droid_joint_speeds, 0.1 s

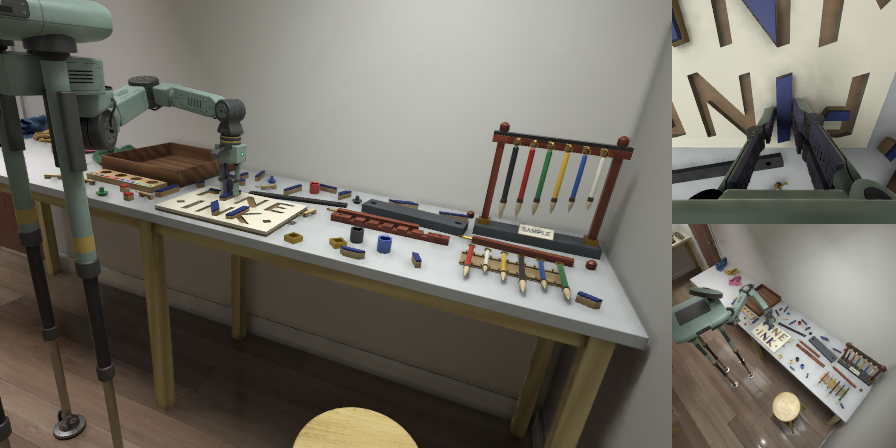R joints -37 101 86 128 79 86 79, 555 -178 842, 0 0 -100, -16 99 0, 23. Torso joints 617. Base. Camera -377 -1112 1243, 81 46 -36, 52 -85 8

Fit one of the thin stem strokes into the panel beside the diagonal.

[-0.04, 0.19, -0.35, -0.20, -0.37, 0.21, 0.08, 0.81, 0.000, 0.000, 0.000, 0.00]
